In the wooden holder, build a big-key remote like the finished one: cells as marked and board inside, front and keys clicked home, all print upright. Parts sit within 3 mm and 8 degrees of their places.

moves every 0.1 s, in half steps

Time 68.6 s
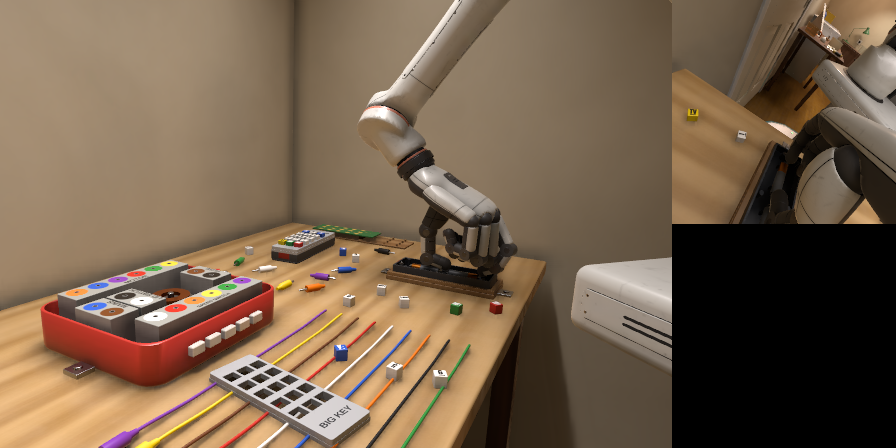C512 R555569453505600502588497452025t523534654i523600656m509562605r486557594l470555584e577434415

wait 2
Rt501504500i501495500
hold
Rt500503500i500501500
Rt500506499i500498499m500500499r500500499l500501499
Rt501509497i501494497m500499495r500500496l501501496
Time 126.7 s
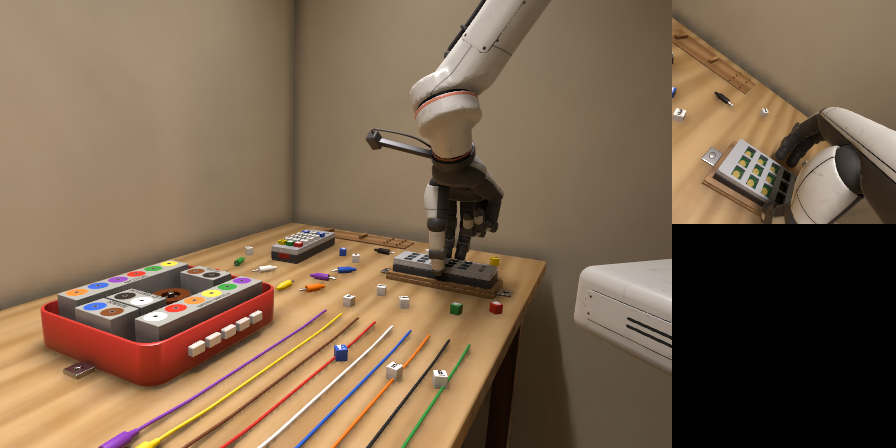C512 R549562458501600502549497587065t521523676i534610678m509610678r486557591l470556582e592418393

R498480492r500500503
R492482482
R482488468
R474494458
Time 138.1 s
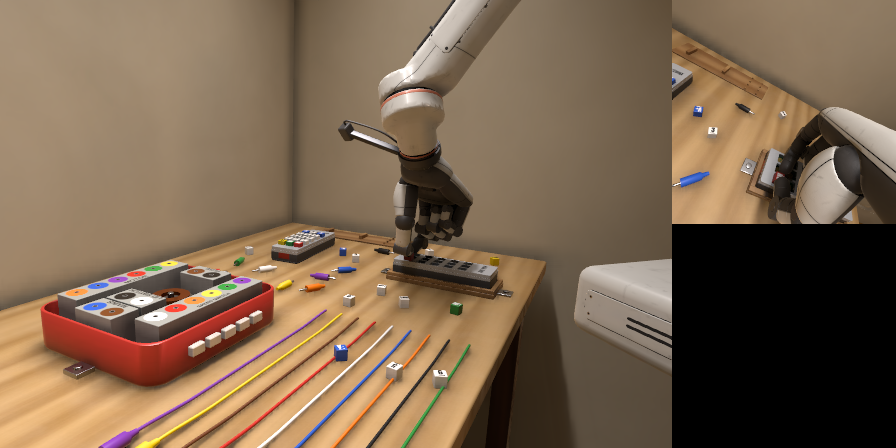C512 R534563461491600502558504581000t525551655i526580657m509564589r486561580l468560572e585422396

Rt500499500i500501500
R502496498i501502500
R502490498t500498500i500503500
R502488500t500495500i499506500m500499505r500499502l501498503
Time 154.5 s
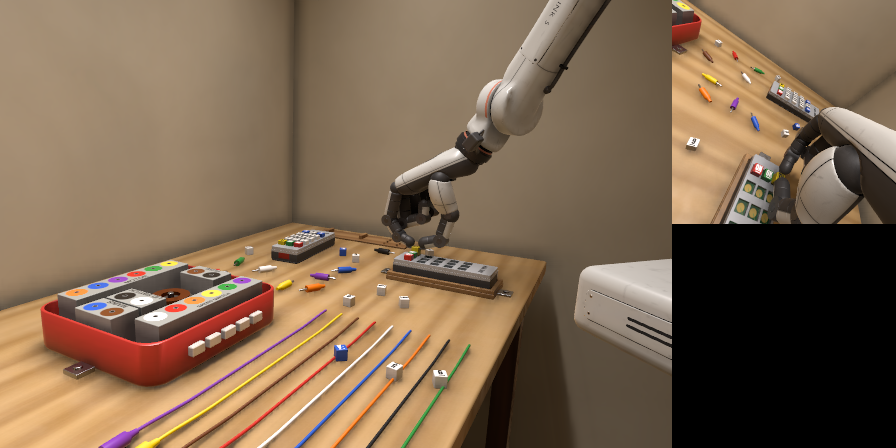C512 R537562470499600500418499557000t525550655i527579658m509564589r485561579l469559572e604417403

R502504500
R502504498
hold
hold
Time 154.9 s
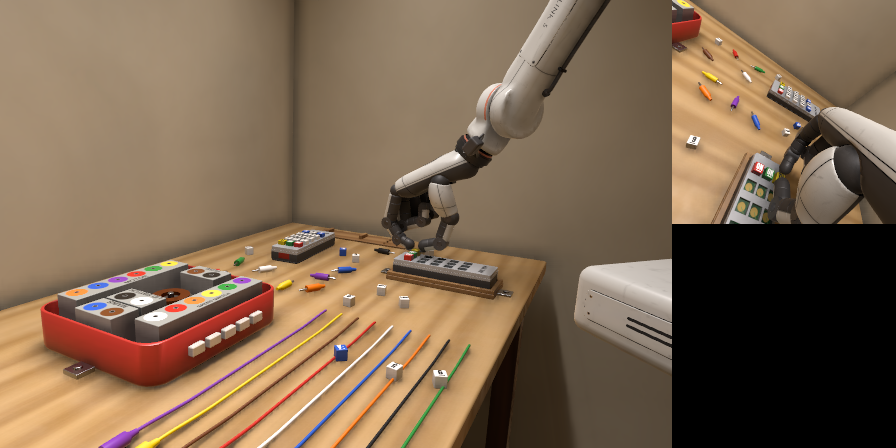C512 R537563470499600500418499557000t525550655i527579658m509564589r485561579l469559572e604417404

hold
R502500500t502509495i501491495
Rt500503498i500497498
Rt500499500i500501500
R502494500t500499500i500502500
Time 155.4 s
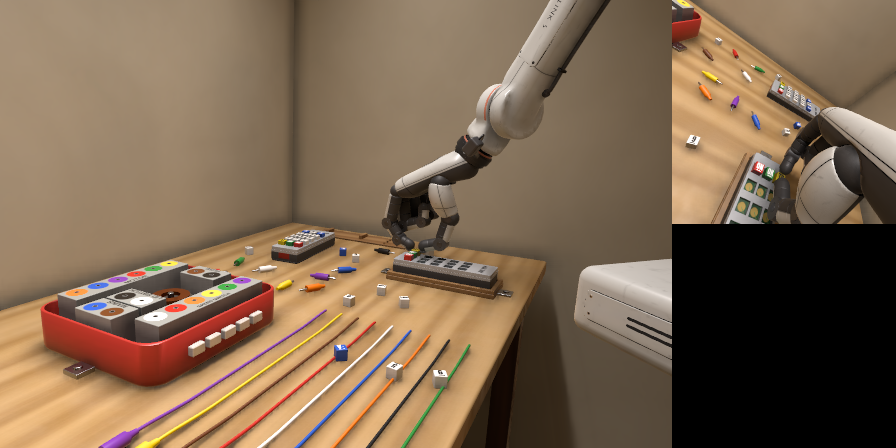C512 R537564470499600500418499557000t525550655i526579658m509564589r485561579l469559572e604417404

R502490498t500498500i500503500
R502488498t500495500i499507500m500499504r500499502l500499502
R500488500t500492500i499510499m500499508r501495505l501497507
R498490506t500495499i499508499m500499508r500497509l501498505
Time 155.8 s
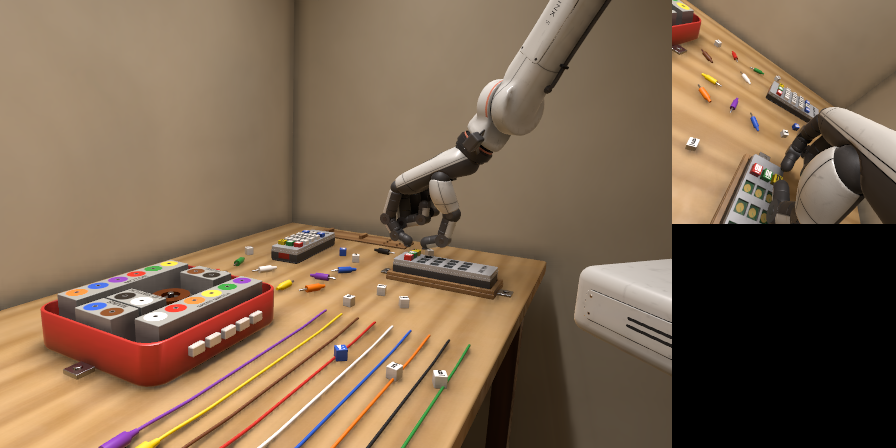C512 R537562470499600500418499557008t525545655i526586657m509563593r486559581l469558574e605417402

R488494524498506498500i499504499m499500509r500499505l501498508
R478496542498512496500m499499507r500500503
R476498542498512496500m500499506r500500503l501499506
R480498532498510498500m500500503l501500503
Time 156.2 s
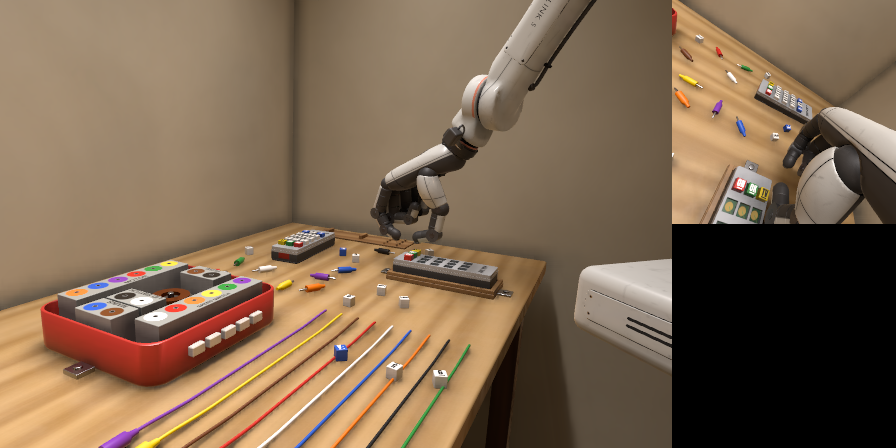C512 R533561477501600499422502562012t525543654i525590657m509562603r486557588l469556582e601419406

R484496528498510498500m500500502r500500503l501500502
R486494528498512498500r500500503
R486496528500512498500m500500501r500500503
R484496528500510498500m500500501r500500503
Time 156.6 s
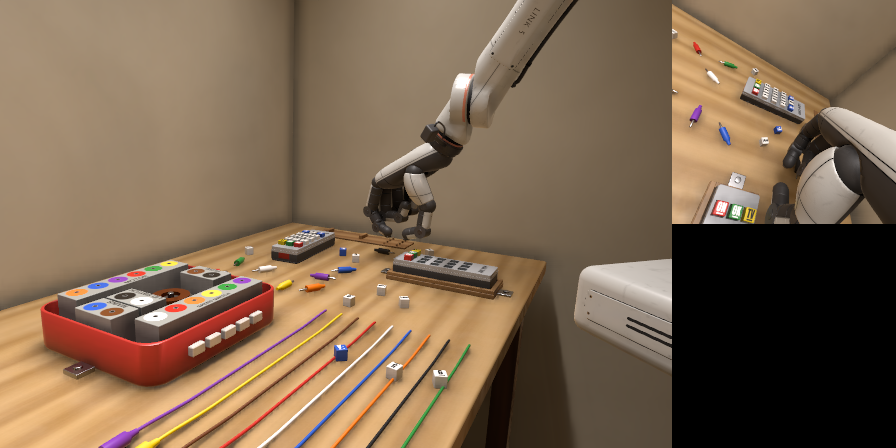C512 R530561483503600497427504568012t525543654i525590657m509562605r486557592l470556584e598421409

R484496526498510498500
R486496526498512498500
R488496520500514498500
R490496514500516500500
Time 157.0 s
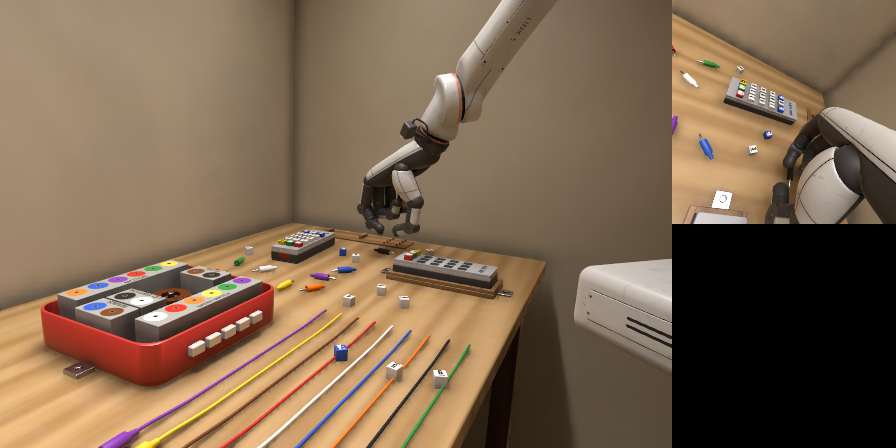C512 R526561489504600494433507574012t525543654i525590657m509562605r486557594l470556584e595423412

R492498512500516500500
R494498514500516500500
R494498514500514500500
R494498514500516498500
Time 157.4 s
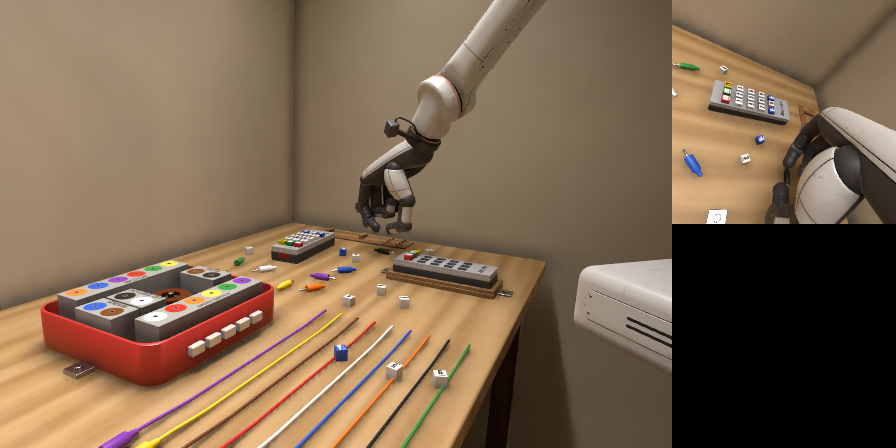C512 R524561492504600493442508581012t525543654i525590657m509562605r486557594l470556584e593425413

R494496514498516498500
R494496514498516500500
R494496514500516500500
R492498514500516498500
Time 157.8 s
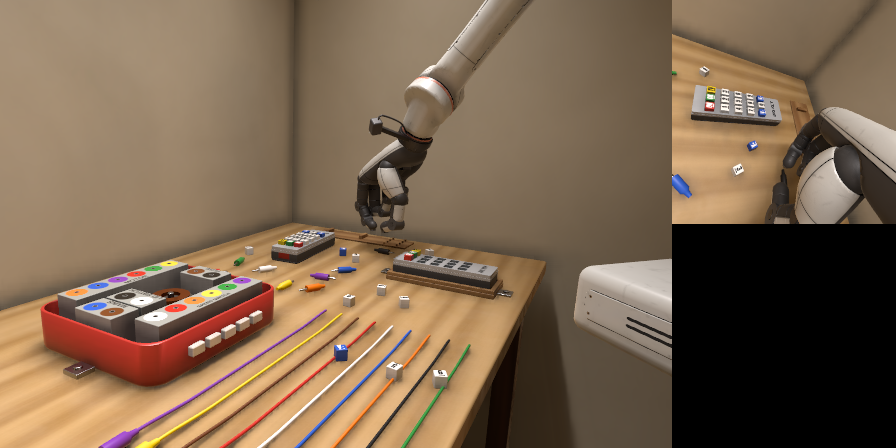C512 R522561495504600491453510588012t525543654i525590657m509562605r486557594l470556584e591426414

R492496512500522498500
R496498506498534498500
R500498502500546500500
R502498500500550500500
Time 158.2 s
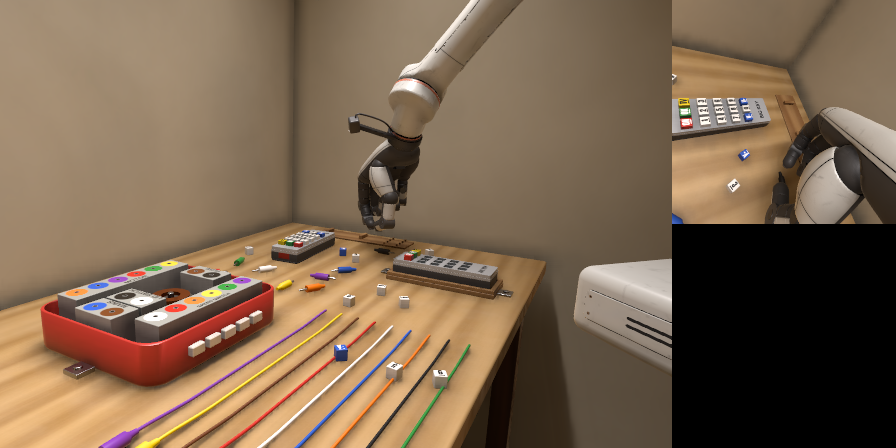C512 R521561497502599489476511596012t525543654i525590657m509562605r486557594l470556584e587428414

R514496490500564500500
R532498476500578498500
R552500462502584498500
R570500454502584496500
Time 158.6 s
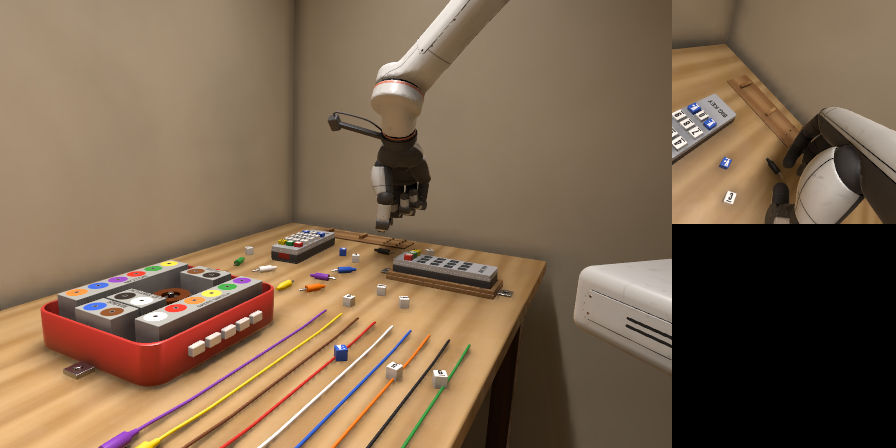C512 R527561493495599490531511595012t525543654i525590657m509562605r486557594l470556584e584428411

R586500448502584494500
R596500446502586494500
R606500442502586494500
R610500440502586492500
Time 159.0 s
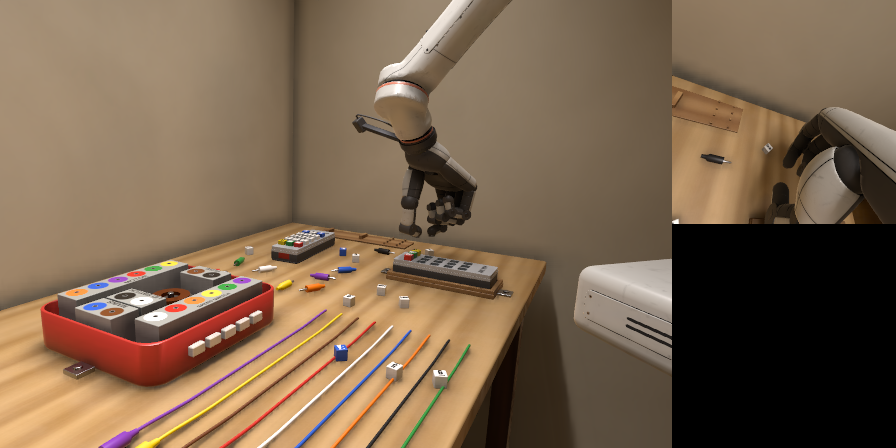C512 R546561482493600498582507557012t525543654i525590657m509562605r486557594l470556584e585426409

R612506434498586490500
R608514434496582490500
R588526444496566492500
R566538454496550494500
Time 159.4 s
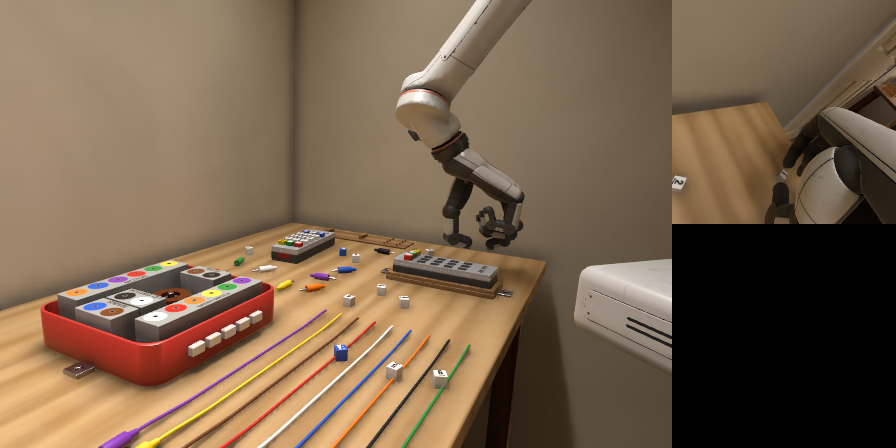C512 R568564470498600501600502502012t525543654i525590657m509562605r486557594l470556584e588426411

R538536472496530496500
R514526488
R504514496498502498500
hold
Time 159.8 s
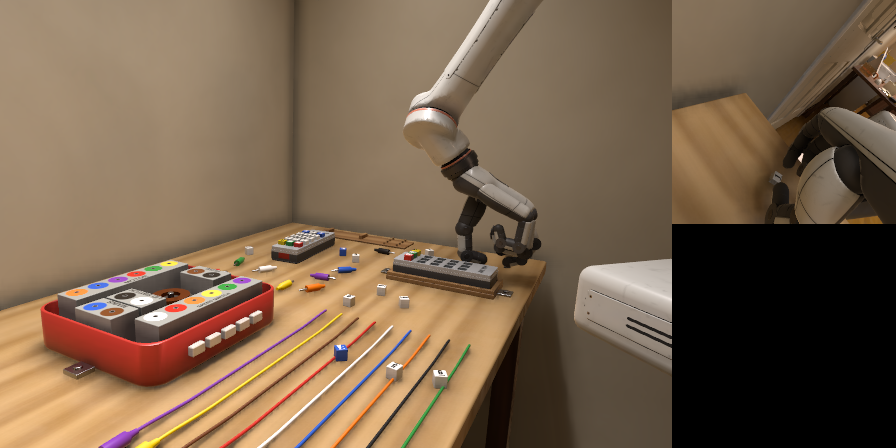C512 R573570467500600501599500489012t525543654i525590657m509562605r486557594l470556584e586429414

hold
R504506498t500502500i500498500
R506512500t499505500i500495500
R506510502
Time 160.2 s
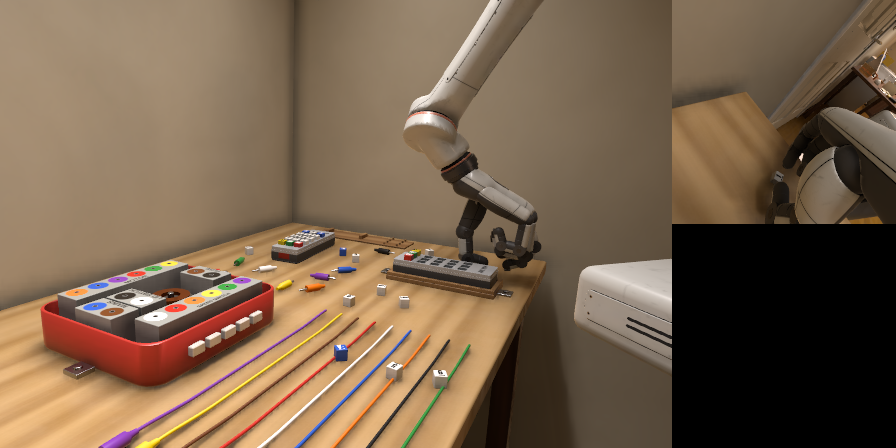C512 R573571467501600500599500489009t525545654i525589657m509562605r486557594l470556584e586429415

Ri501495500
R502500500t501502501i501495500
Ri501495500
Rt500503500i500495500
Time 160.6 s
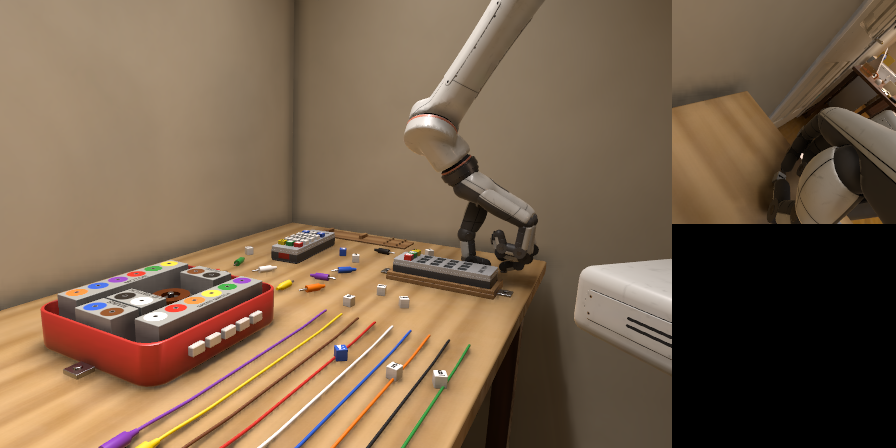C512 R573572467500600500599500489002t525548655i526583657m509562605r486557594l470556584e586430416

Rt500504500i500495500
Rt500504500i500495500
R500496498t500499499i500499499
R496482496500496500500t501503498i501496497m500500499r500500499l500500499
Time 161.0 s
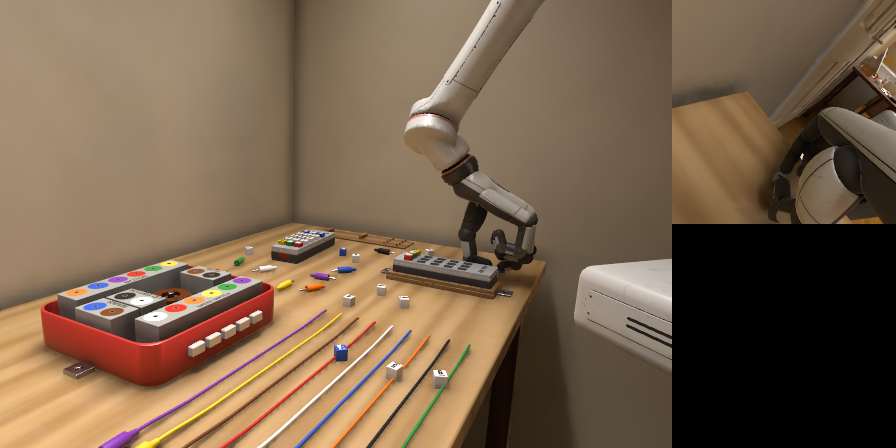C512 R573572467500600500599500489000t524550655i526580658m509562605r486557594l470556584e586430415

R486468494500486500500m500500496r500500497l500500497
R460452488502464500500t501505498i501495498m500500495r500500496l500500496
R436446480504440500500t500506498m500500495r500500496
R418456474504424500500t500507497i500494498m500500496r500500496l501501497
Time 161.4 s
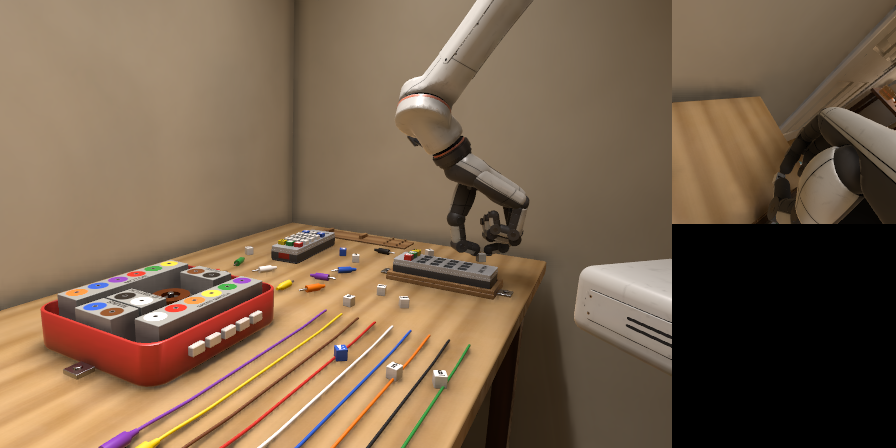C512 R565562465500600501599500516000t525550655i526579657m509562600r486557590l469556581e587424406

R410476472504416500500i501494497m500500496r500501496l501501497
R408490474506414502500t501508496i501492496m500500496
R414496476504418504500m500501496r500501497l500501497
R434498480502438504500t502509496i502491496r499501497
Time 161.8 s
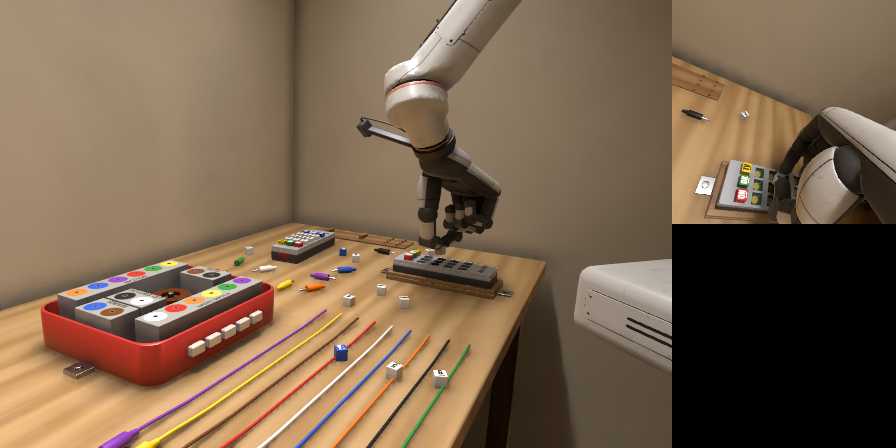C512 R545559459498600504570499571000t524550655i526579657m509562595r486558586l470557577e588420395

R460498488502462504500
R484500494502482504500t502511496i502490495m500500498r499501498l500501498
R498500498t501511495m500500498r500502498
Rt501512495i501489494m500501497r500502498
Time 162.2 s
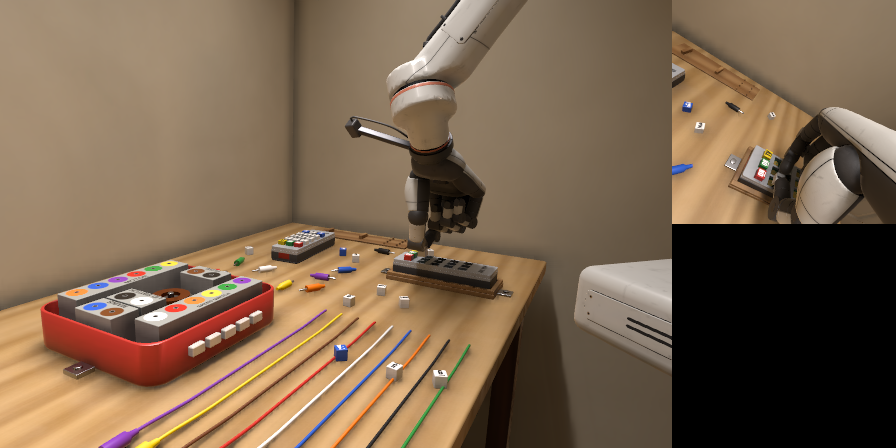C512 R539559458496600504556498583000t524550655i526579658m509563593r486559583l469558575e589419393

hold
Rt502513494i502488493m500501498r500501497l500501498
hold
R502500500502500504500
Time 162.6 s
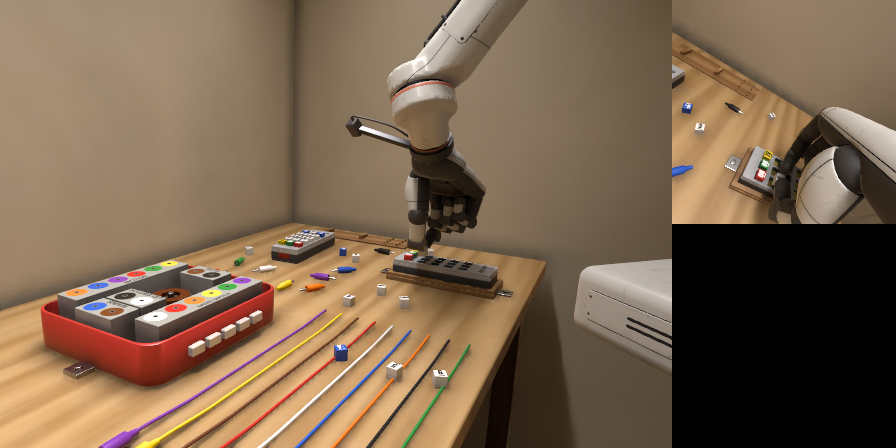C512 R539559458496600504556499583000t524550655i526579657m509564590r486560581l469559573e589419393

R504506502504502510500
R504510502504502512500
R504510500502502510500
R502508500502502506500
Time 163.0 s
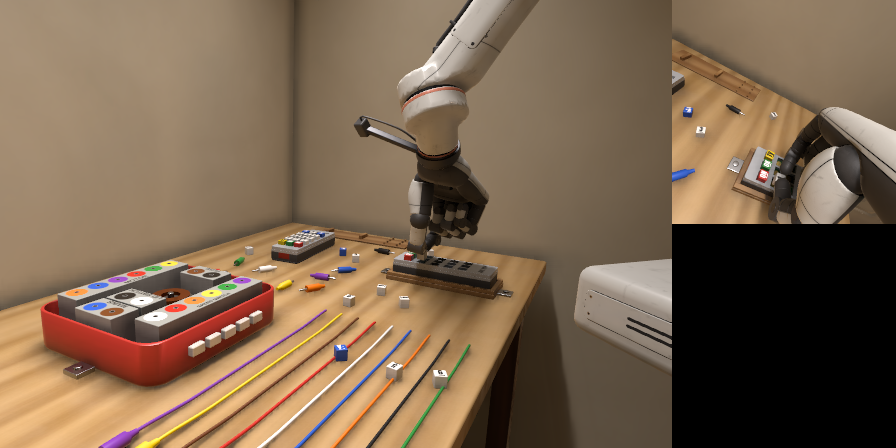C512 R539561458490599506557501582000t524550655i526579657m509564590r486561580l469560572e590419392

R504508500
R502506498
R502504498
R502504500
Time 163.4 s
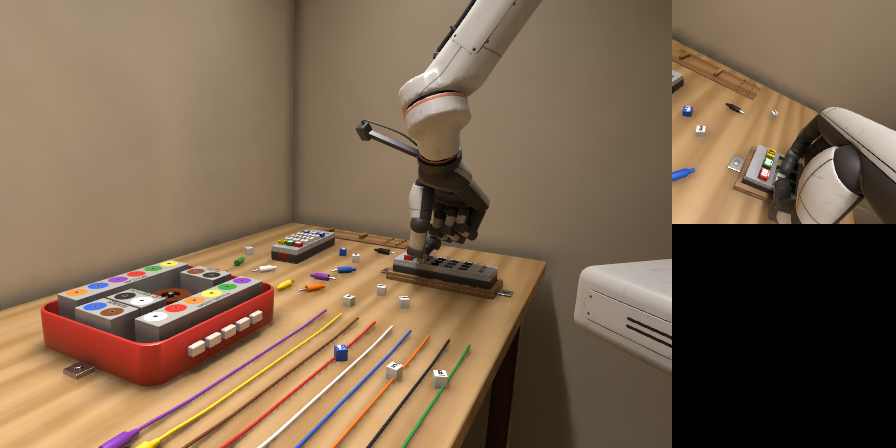C512 R539563458488599507558501582000t524550655i526579657m509564590r486561580l469560572e589419393

hold
hold
hold
Rt501507497i501494497
Rt499500500i500499500
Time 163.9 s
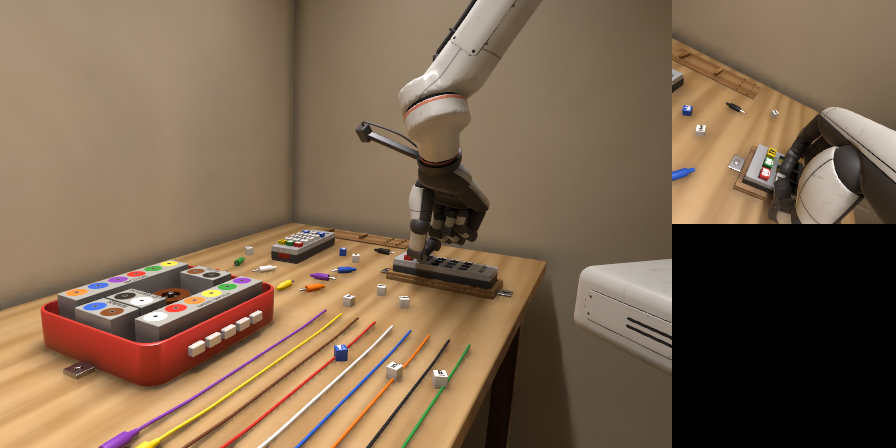C512 R539563458488599507558501582000t524550655i526579658m509564590r486561580l469560572e589419393

Rt500499500i500501500
R502496500t500498500i500502500
R502492500t501497500i500503500
R502488500t500494500i499508500m500498504r500500504l501497503
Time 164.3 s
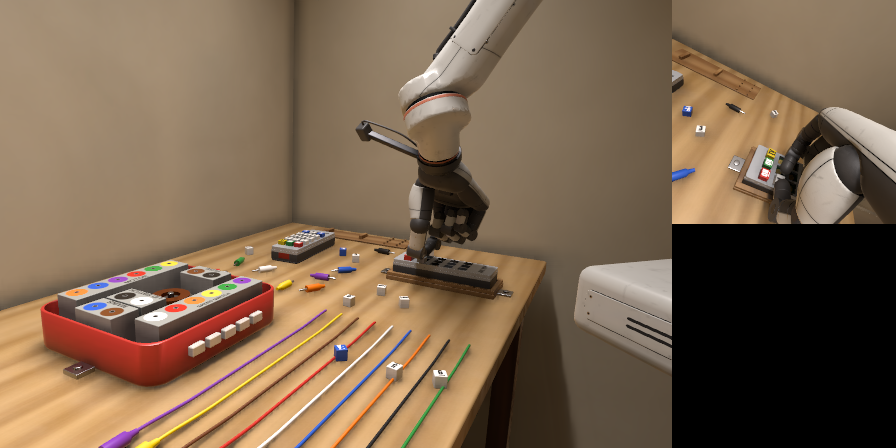C512 R539563458488599507558501582003t524548655i526581658m509564590r486561580l469560572e589419393

R502488500t501493499i499510499m500498510r500498505l500498504
R504490504500502500500t500496499m500497511r500497510l501497508
R508494524498510498500m500500509l500500505
R516498550496522496500t500501500m500500506r500500505l501500503
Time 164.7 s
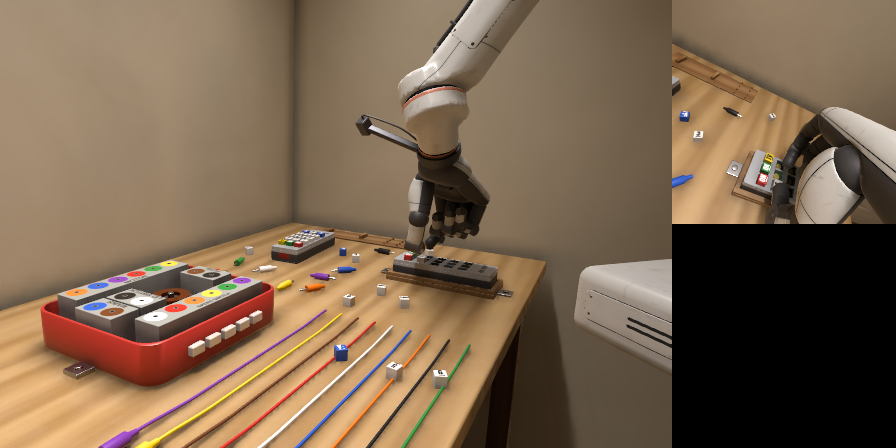C512 R540561460489599507560501580012t524542655i525590657m509561601r486558589l469556580e590419394

R524498582494534494500r500500503l501500502
R530498608494546492500i500499500r500500503l501500502
R532506620492550490500l500500502
R532516618492550490500r500499502l500500502
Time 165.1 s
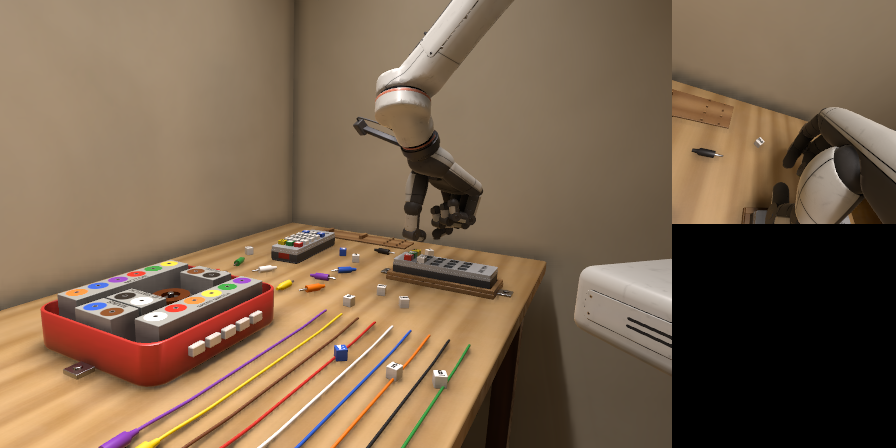C512 R545561479495600505579501561011t524543655i525590657m509561605r486558592l470557582e583427408

R528526596494540494500
R520534568496528496500m500500501r500500501l501499502
R512530534500514498500
R506524510502506500500
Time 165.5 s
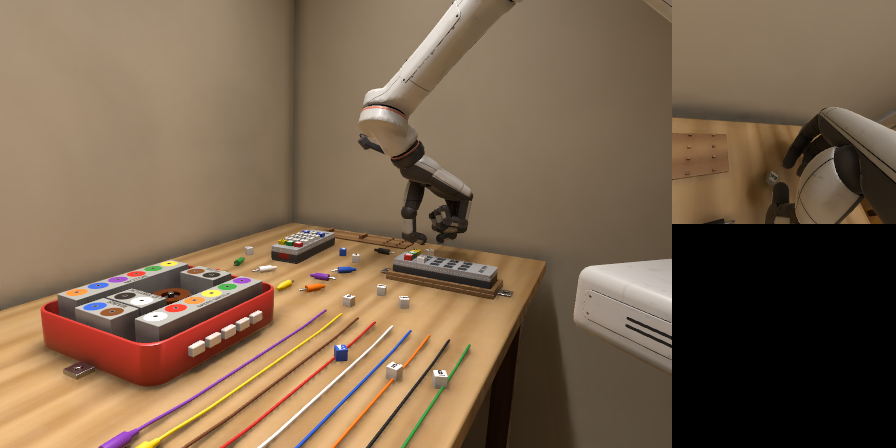C512 R550568497501600499593500537011t524543655i525590657m509561605r486557594l470556584e577440422

R502510498
R500502498
hold
hold
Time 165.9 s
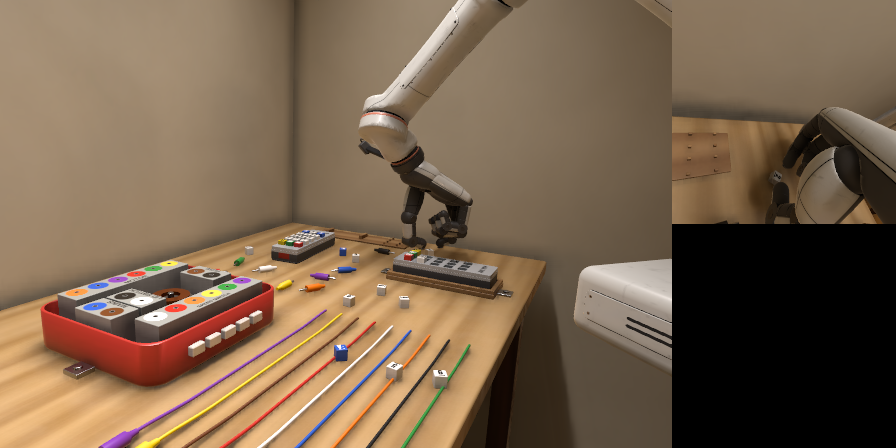C512 R550570497500600500593500536011t524543655i525590657m509561605r486557594l470556584e577441423

R502502502t500502500i500497500
R500506506t500505500i500495500
R502506506i500495500
R502502502i501495500
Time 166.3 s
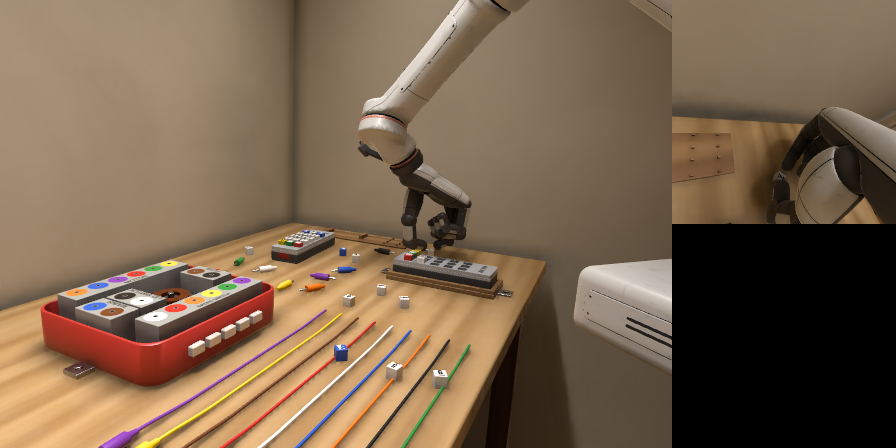C512 R550571499500600500593500536004t524548655i525586657m509561605r486557594l470556584e576442423

Rt500502500i501495500
Rt500502500i501495500
Rt500503500i500495500
Rt500504500i500495500
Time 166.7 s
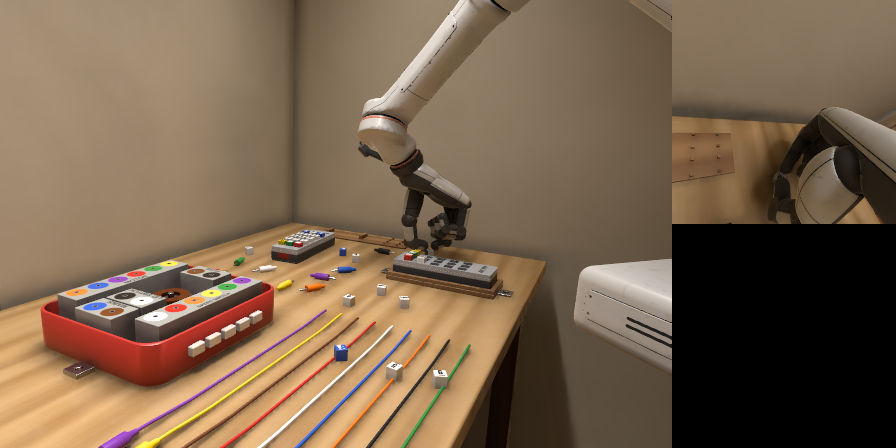C512 R550571499500600500593500536000t524550655i526580657m509561605r486557594l470556584e576442424

Rt500504500i500495500
R502496498t500501498i500497498
R502486498500498500500t501506496i502493495m500501497r500500496l500500498
R498470502500496502500t501510494i502490493m500499495l501500496
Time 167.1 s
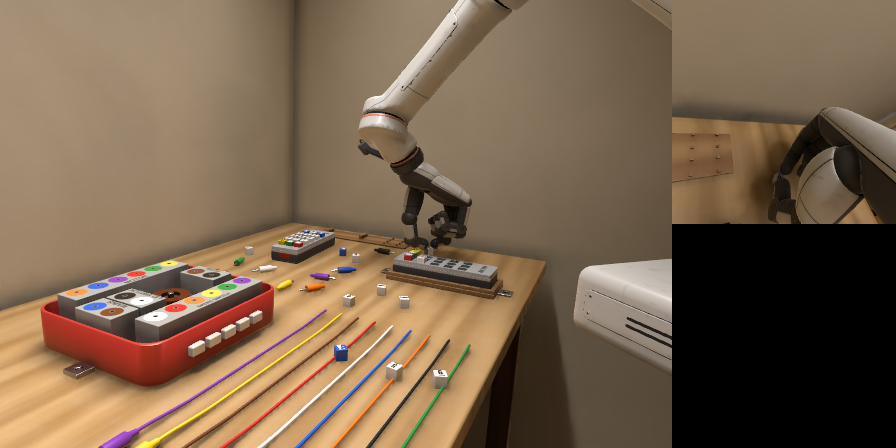C512 R550569498500600500593500537000t524550655i526579657m509562604r486557592l470556583e577441423

R480452512496488510500t502512495i502489494m500499495r500500496
R460446522490476518500t502513494m500500495r500500496l501501496
R432454536486458526500m500500495r500500496l501501496
R410468548482440528500m500500496r500500496
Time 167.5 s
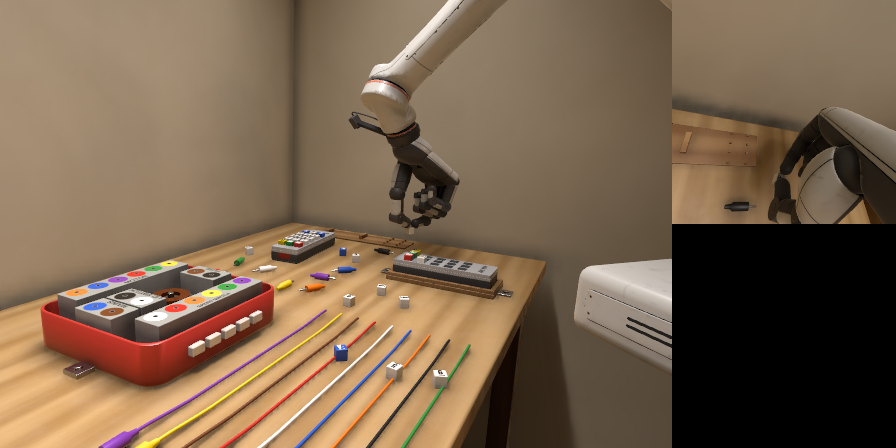C512 R537560504487599490580517558000t524550655i526579657m510561597r486557587l470557578e581437421

R398482552482428524500m500500496r500501496l500501497
R396492550484422520500m500500496r499501496l500501497
R408498546488422514500m500500496r499501496l500501497
R422498544492424512500m500501496r499501497l500501497
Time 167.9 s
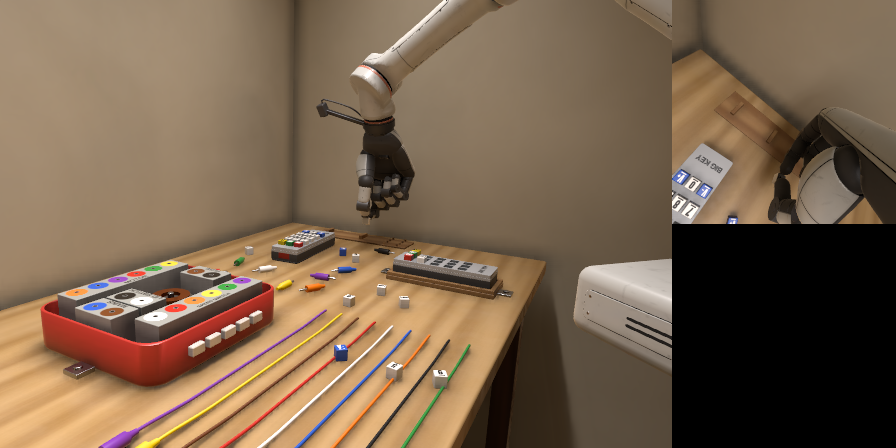C512 R515558513489594469534533588000t524550655i526579657m510561592r486558582l470558574e578444428

R438500538494426508500
R454498534498426506500m500502498r500502498l500501498
R472498524500426508500
R490498516502422508500
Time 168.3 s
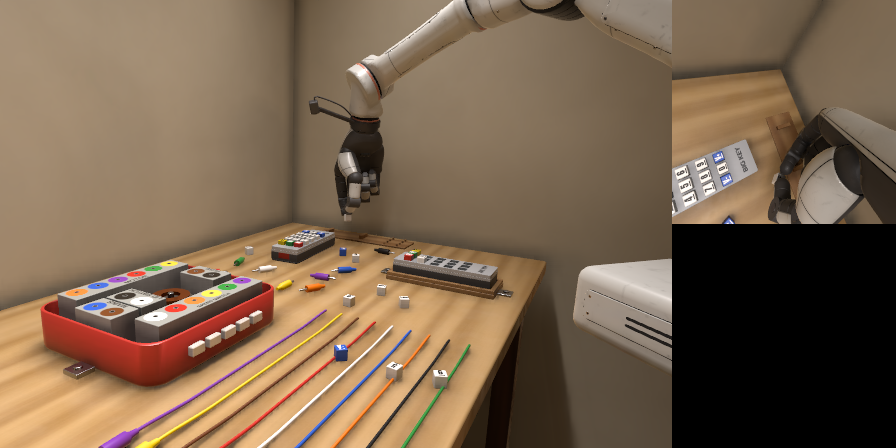C512 R507558519506593464480536591000t524550655i526579657m510563590r486560580l469559572e576454435

R508500504504424506500m500501499r499502499
R522498490504426508500
R530498474504428510500
R538498458506430510500
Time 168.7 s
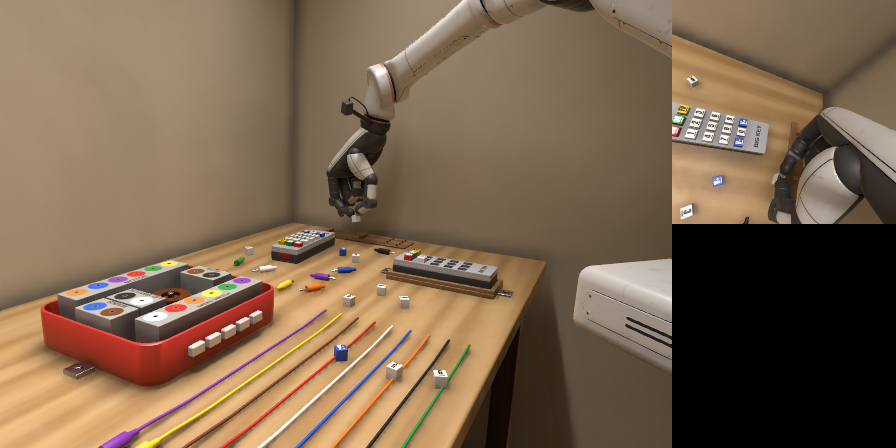C512 R511558518519594473437533570000t524550655i526579657m510564589r485561579l469559572e580451436

R540498446504432510500
R540498436502436510500
R540500428500436510500
R540500420498436512500
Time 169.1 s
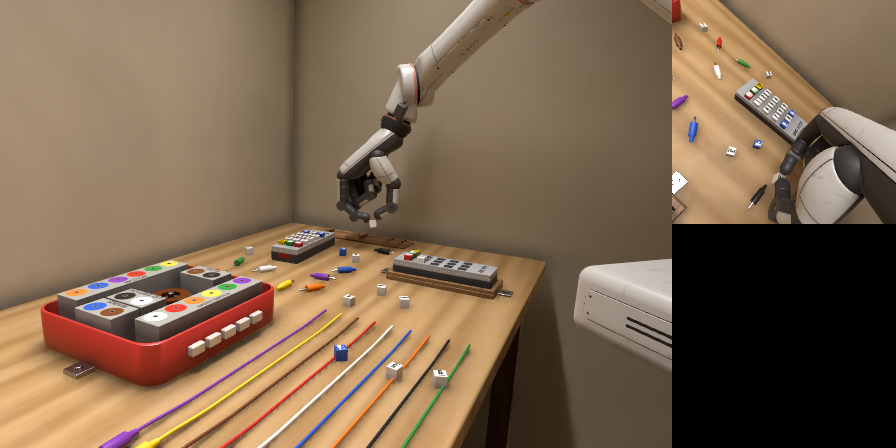C512 R520558504522597489406524525000t524550655i526579657m510564589r485561579l469559572e587440431

R538500412498434512500
R538500408496434512500
R540500402492430512500
R542500398490424514500
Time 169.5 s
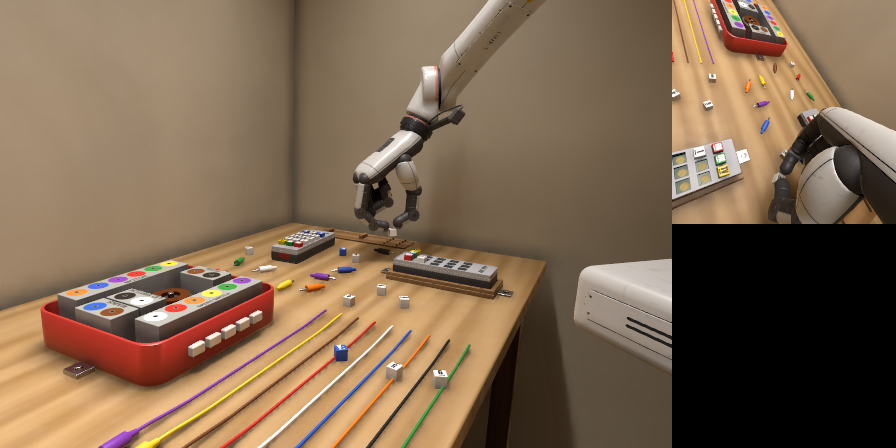C512 R528558484515599499405515474000t524550655i526579657m510564589r485561579l469559572e593433426

R544500398488422512500
R546502404484424510500
R544504418484428508500
R540506438484440506500
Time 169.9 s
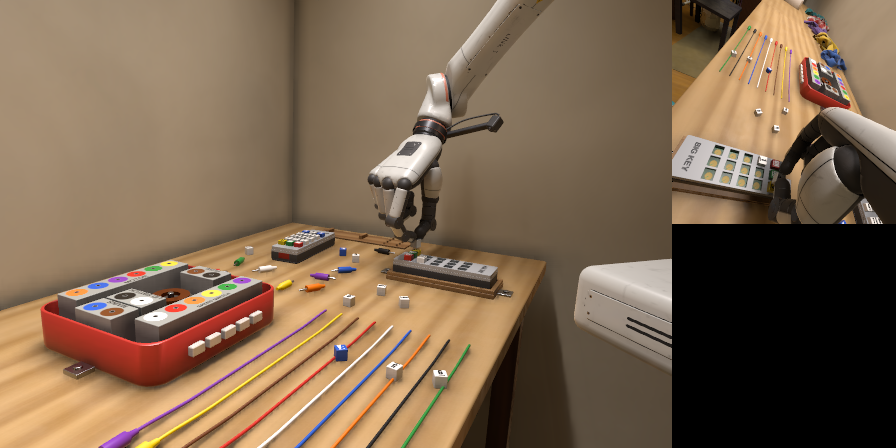C512 R536558466507600499432504427000t524550655i526579657m510564589r485561579l469559572e594431424

R528506460486460502500
R516506478490480498500
R508504490494492496500
hold
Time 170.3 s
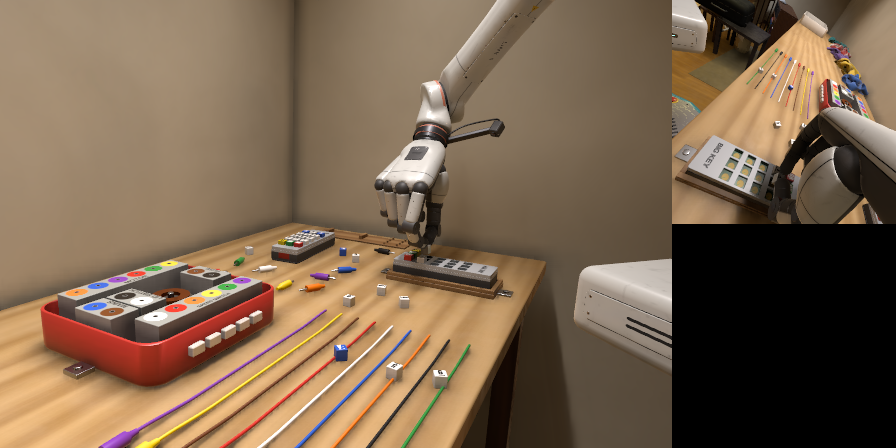C512 R539560462507600495443500418000t524550655i526579657m510564589r485561579l469559572e592433426

hold
hold
hold
R504502494508498504500
R506506492516494510500
